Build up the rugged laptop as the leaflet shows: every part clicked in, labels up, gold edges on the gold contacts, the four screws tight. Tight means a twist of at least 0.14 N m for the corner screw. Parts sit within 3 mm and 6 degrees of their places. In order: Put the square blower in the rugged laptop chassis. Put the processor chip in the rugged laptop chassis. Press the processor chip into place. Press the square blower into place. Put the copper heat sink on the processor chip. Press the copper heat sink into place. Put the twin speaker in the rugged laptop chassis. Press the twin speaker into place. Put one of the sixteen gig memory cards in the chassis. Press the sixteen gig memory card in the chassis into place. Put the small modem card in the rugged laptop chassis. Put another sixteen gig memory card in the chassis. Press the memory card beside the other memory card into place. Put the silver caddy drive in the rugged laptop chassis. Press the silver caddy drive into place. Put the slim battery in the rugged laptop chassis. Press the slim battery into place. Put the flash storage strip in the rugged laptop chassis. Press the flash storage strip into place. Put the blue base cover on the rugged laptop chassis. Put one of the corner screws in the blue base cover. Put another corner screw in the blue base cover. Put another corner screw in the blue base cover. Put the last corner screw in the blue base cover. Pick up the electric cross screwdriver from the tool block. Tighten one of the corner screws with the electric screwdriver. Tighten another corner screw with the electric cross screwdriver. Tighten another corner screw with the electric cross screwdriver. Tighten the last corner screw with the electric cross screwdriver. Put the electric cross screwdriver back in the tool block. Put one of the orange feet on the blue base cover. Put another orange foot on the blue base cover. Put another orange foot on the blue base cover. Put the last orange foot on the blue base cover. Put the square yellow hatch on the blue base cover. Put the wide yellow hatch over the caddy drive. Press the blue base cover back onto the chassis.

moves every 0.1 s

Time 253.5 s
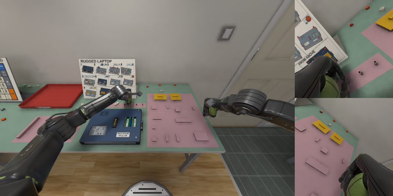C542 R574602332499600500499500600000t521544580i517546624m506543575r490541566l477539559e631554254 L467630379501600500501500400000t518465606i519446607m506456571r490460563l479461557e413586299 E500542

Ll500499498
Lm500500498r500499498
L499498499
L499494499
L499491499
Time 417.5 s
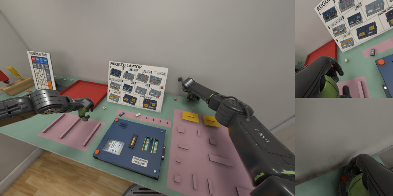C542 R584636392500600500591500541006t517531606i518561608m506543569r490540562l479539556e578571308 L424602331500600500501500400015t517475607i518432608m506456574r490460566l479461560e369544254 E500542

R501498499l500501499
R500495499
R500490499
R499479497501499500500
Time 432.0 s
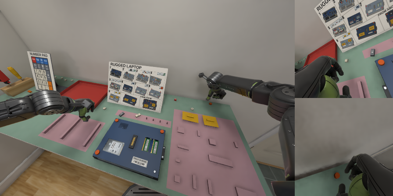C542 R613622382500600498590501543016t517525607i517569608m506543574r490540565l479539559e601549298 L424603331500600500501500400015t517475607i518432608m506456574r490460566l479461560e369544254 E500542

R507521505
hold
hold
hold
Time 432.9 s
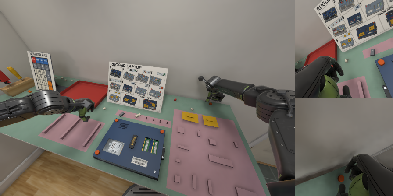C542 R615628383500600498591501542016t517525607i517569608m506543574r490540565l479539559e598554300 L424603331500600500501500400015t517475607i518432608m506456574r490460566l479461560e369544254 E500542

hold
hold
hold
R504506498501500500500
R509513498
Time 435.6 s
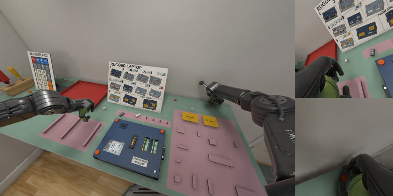C542 R619637383500600500591500541006t518531606i518561608m507544568r490541560l479540555e598559300 L424603331500600500501500400015t517475607i518432608m506456574r490460566l479461560e369544254 E500542

R500496499
R500492500
R500485500
R500479499
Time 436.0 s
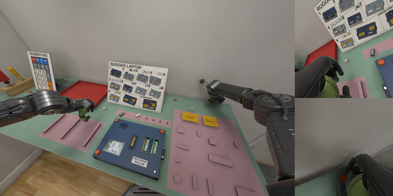C542 R618633383500600500591500541006t518531607i518561608m507544567r490541560l479540554e598557300 L424603331500600500501500400015t517475607i518432608m506456574r490460566l479461560e369544254 E500542

R500470498
R500464499
R500474499
hold
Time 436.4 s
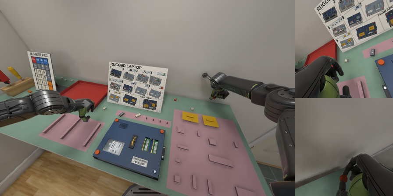C542 R619621383500600500591500541006t518531607i518561608m507544567r490541560l479540554e601551298 L424602331500600500501500400015t517475607i518432608m506456574r490460566l479461560e369544254 E500542

hold
hold
B496501500
B485504499
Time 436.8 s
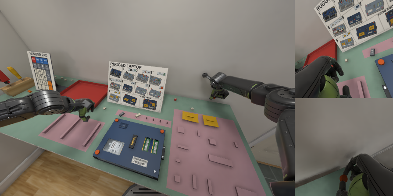C542 R618622382500600500591500541006t518531607i518561608m507544567r490541560l479540554e601551298 L424603331499600499501499400015t517475607i518432608m506456574r490460566l479461560e368544253 E500542

B471509499
B458513498
B450515498
B448516498
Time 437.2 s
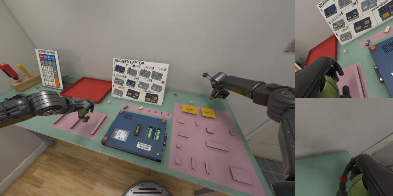C542 R619621382500600500591500541006t518531607i518561608m507544567r490541560l479540554e603550300 L424602330500600500501500400015t517475607i518432608m506456574r490460566l479461560e369544256 E500542

B451515498
B460512498
B474507499
B490503500
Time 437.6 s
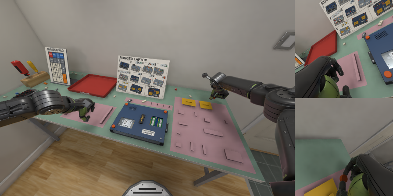C541 R619621384500600501591500541006t518531607i518561608m507544567r490541560l479540554e602551301 L425602332500600501501501400015t517475607i518432608m506456574r490460566l479461560e370544257 E500542

hold
hold
hold
hold
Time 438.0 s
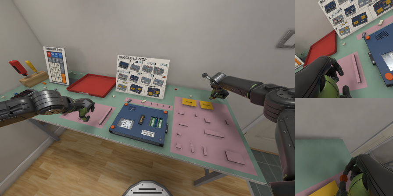C542 R618622383500600500591500541006t518531607i518561608m507544567r490541560l479540554e601551297 L424603331500600500501500400015t517475607i518432608m506456574r490460566l479461560e368544253 E500542

hold
hold
hold
hold
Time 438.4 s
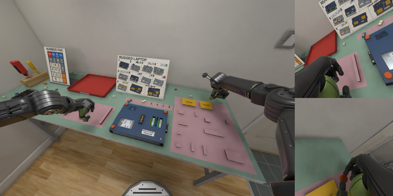C542 R619622383500600500591500541006t518531607i518561608m507544567r490541560l479540554e601551298 L424602331500600500501500400015t517475607i518432608m506456574r490460566l479461560e369544254 E500542

hold
R482499485500501500500
R464498472500502500500
R457498467
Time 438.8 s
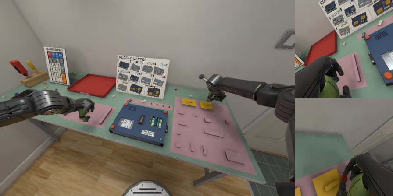C542 R609621376500600500592500540006t518531607i518561608m507544567r490541560l479540554e604548295 L424602331500600500501500400015t517475607i518432608m506456574r490460566l479461560e368544254 E500542

R457499467500502500500
R457500468499502500500
R457500468499502500500
R457500468499502500500
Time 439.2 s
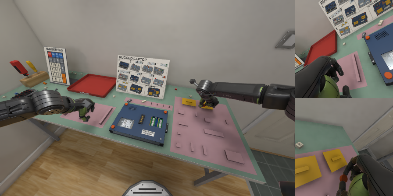C542 R590622362500600501593500537006t518531607i518561608m507544567r490541560l479540554e607544293 L424603331500600500501500400015t517475607i518432608m506456574r490460566l479461560e369544254 E500542

R457499468499502500500
R457499468499502500500
R457499468500502500500
R456500468500502500500e484496512
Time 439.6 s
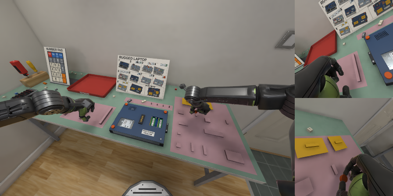C542 R572622348500600501594500535006t518531607i518561608m507544567r490541560l479540554e604543295 L424603331500600500501500400015t517475607i518432608m506456574r490460566l479461560e369544254 E500542

R456500468499502500500
R456499468499502500500
R457500468499502500500
R457500468499502500500
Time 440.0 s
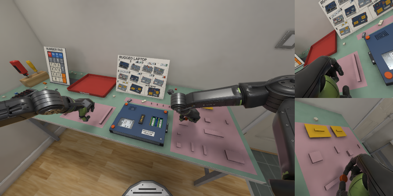C542 R553622335500600500595500532006t518531607i518561608m507544567r490541560l479540554e595542301 L424602331500600500501500400015t517475607i518432608m506456574r490460566l479461560e369544254 E500542

R457499468500502500500
R457499469500502500500e462493517
R458500469e456490516
R458499469500502500500e453487513
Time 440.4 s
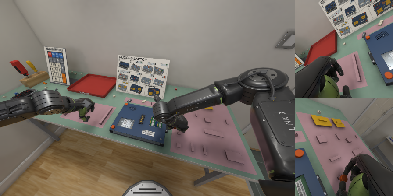C542 R534622321500600501596499529006t518531607i518561608m507544567r490541560l479540554e579541308 L425603331500600500501500400015t517475607i518432608m506456574r490460566l479461560e369544254 E500542

R457500468e452493511
R458501469499502500500
R461502471499502501500
R476502482
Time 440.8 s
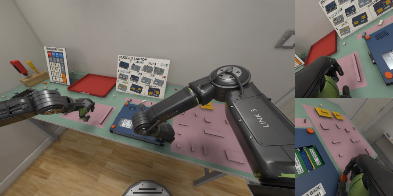C542 R517622308500600500596500526006t518531607i518561608m507544567r490541560l479540554e560541312 L425602331500600500501500400015t517475607i518432608m506456574r490460566l479461560e369544254 E500542

hold
hold
hold
R501499499500500500500
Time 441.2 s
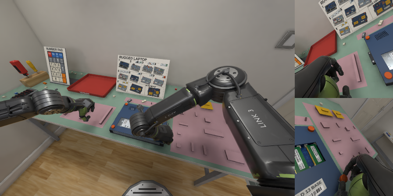C542 R516623308500600500596500526006t518531607i518561608m507544567r490541560l479540554e557542313 L425602331500600500501500400015t517475607i518432608m506456574r490460566l479461560e369544254 E500542

hold
R500501499
R500506500
R500508500
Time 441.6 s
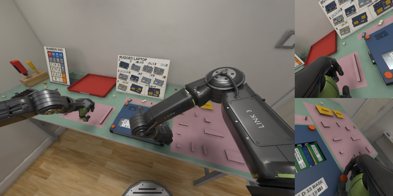C542 R516624308500600500597500526006t518531607i518561608m507544567r490541560l479540554e557543313 L425602331500600500501500400015t517475607i518432608m506456574r490460566l479461560e369544254 E500542

hold
hold
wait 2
R502499499
hold
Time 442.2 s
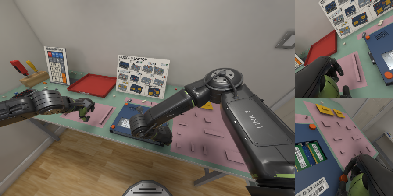C542 R516625308500600500597500526006t518531607i518561608m507544567r490541560l479540554e557543313 L425602331500600500501500400015t517475607i518432608m506456574r490460566l479461560e369544254 E500542

R502499499
hold
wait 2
R501500499
R501502499
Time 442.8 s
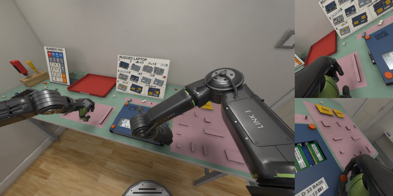C542 R516625308500600500597500526006t518531607i518561608m507544567r490541560l479540554e557543313 L425602331500600500501500400015t517475607i518432608m506456574r490460566l479461560e369544254 E500542

R500503499
R500503499
R501503500
R501503499
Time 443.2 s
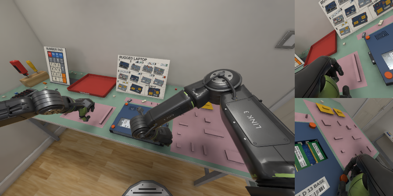C542 R516627308500600500597500526006t518531607i518561608m507544567r490541560l479540554e557544313 L425602331500600500501500400015t517475607i518432608m506456574r490460566l479461560e369544254 E500542

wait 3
R501499499t500501499i500498499
Rt500500501i500499500
Rt500498500i500502500
R501498499t500499500i500501500
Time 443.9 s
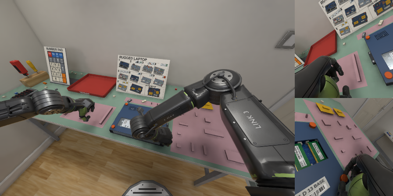C542 R516627308500600500597500526008t518530607i518562608m507544567r490541560l479540554e557545313 L425602331500600500501500400015t517475607i518432608m506456574r490460566l479461560e369544254 E500542

R501496499t500497501i500503500
R500493499t500496501i500503500
R500491499t500497500i500504500
R500492499t499499499i499502500m500500503r500500502l500500502
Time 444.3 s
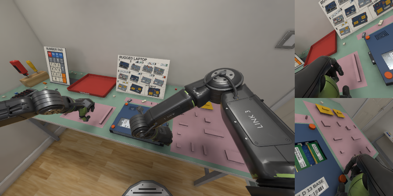C542 R516625308500600500597500526013t518526607i518566608m507544567r490541560l479540554e557543313 L425602331500600500501500400015t517475607i518432608m506456574r490460566l479461560e369544254 E500542

R500495499m500500505r500500503l500500503
Rm500500505r500500504
Rm500500504
Rr500500502l500500502
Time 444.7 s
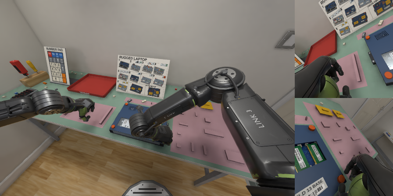C542 R516623308500600500597500526014t517527607i517567608m507543573r490541564l478540557e557542313 L425602331500600500501500400015t517475607i518432608m506456574r490460566l479461560e369544254 E500542

Rt500505500i501495500r500499503l500499503
hold
Ri500495500
Rt500502500i500497500
Rt500502500
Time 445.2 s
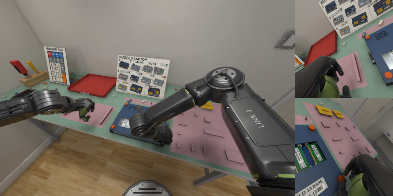C542 R516623308500600500597500526005t517532607i518561608m507543574r490540566l478539560e557542313 L425602331500600500501500400015t517475607i518432608m506456574r490460566l479461560e369544254 E500542

Rt500502500
Rt500500499i500498499r500500499l501500499
Rt501501498i501497498m500500497r500500497l501500497
Rt500501500i500500499m500500501r499500500l501500500
Ri500501501r500500501l500500501
hold
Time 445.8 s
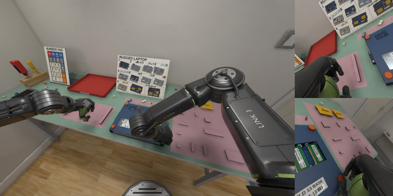C542 R516624308500600500597500526003t518534606i518560607m507543574r490540566l479539559e557542313 L425602331500600500501500400015t517475607i518432608m506456574r490460566l479461560e369544254 E500542

hold
hold
R501502500
R501507500
R501510499
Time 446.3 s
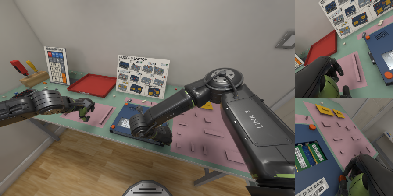C542 R516625308500600500597500526002t517535606i519560607m507543575r490540566l479539560e557543313 L425602331500600500501500400015t517475607i518432608m506456574r490460566l479461560e369544254 E500542

R501512498
R501513498t500499501
R501512499t500498502i499502502
R501512499t501501502i500500502m500500498r500500499l500500499
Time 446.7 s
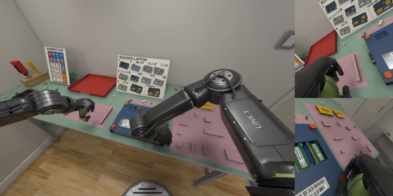C542 R516626309500600501597500526002t517535603i519560604m507543575r490540566l479539560e557544314 L425602331500600500501500400015t517475607i518432608m506456574r490460566l479461560e369544255 E500542

R501513499t501501502i500499502m500500497r500500497l500500497
Rm500500497
Rm500500497r500500497l501500497
Rm500500497r500500497l501501498
hold
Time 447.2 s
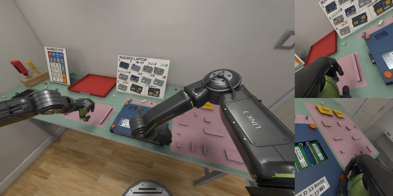C542 R516626309500600501597499526001t517536603i519560604m507543570r491540562l479540556e556544314 L425602331500600500501500400015t517475607i518432608m506456574r490460566l479461560e369544255 E500542

Rm500500497r500501498l500501498
R501497500499499500500t501500503i500499503m500500498l500500499
R502492499499496501500t501496503i499503503m500500502r500500502l500499501
R508485503499492501500t500494502i499505502m500500506r499500504l500499504
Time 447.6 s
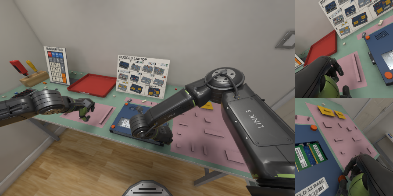C542 R516624308500600500595500530004t518534606i518561607m507543569r491540562l479540555e557543312 L425602331500600500501500400015t517475607i518432608m506456574r490460566l479461560e369544254 E500542

R518477511499489500500t500493502i499505501r499500504l500499504
R529477519500488500500t499496501m499500504r500501503l500500503
R538488525500488500500t500498500r500500502
R543497529500488500500m500500501
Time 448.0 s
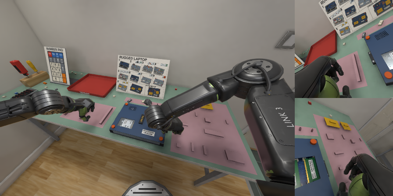C542 R529617318500600499588500547011t517529607i518565608m506543574r490540566l479539559e572535310 L425602331500600500501500400015t517475607i518432608m506456574r490460566l479461560e369544254 E500542

R544500531500488500500
R543500531500487501500
R543500530500487501500
R544499530501488500500e540496476
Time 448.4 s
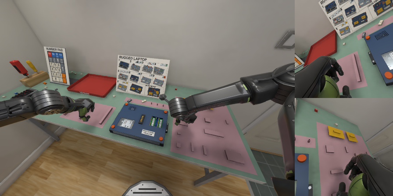C542 R548617332499600499578502563011t518528606i518565608m506543574r490540566l479539559e592534301 L424602331500600500501500400015t517475607i518432608m506456574r490460566l479461560e369544254 E500542

R543500530501488500500e537504476
R543500530500487500500e539512474
R544500530500487500500e537517473
R543500530501488501500e531517474
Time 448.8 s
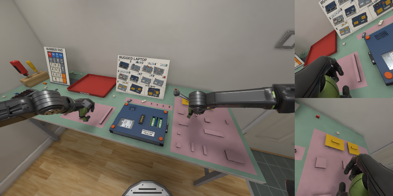C542 R566618345499600499564501577011t518528606i518565608m506543574r490540566l479539559e608538290 L424603331500600500501500400015t517475607i518432608m506456574r490460566l479461560e369544254 E500542

R543500531501488501500
R543500530501488500500
R543499530501487500500e515509483
R542500530500487501500e512513487
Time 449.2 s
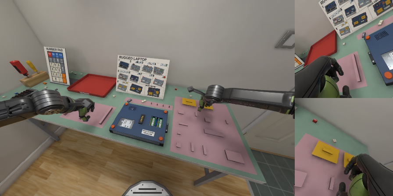C542 R584618359500600499549501587011t518528606i518565608m506543574r490540566l479539559e617542281 L424602331500600500501500400015t517475607i518432608m506456574r490460566l479461560e369544254 E500542

R542500531500488501500
R543499531501488500500
R541498531501487500500
R537505528501488501500
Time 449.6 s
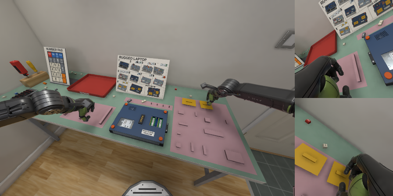C542 R603618373500600498532502595011t518528606i518565608m506543574r490540566l479539559e619545280 L424602331500600500501500400015t517475607i518432608m506456574r490460566l479461560e369544254 E500542

R528516522501489501500
R518518514501491500500
R507509506
hold
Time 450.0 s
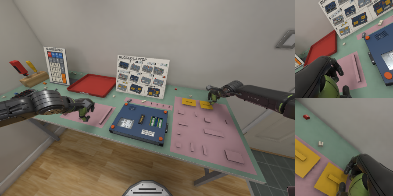C542 R609624378500600498522502598011t518528606i518565608m506543574r490540566l479539559e617550283 L424602331500600500501500400015t517475607i518432608m506456574r490460566l479461560e368544254 E500542

hold
hold
R499499500
R499501500
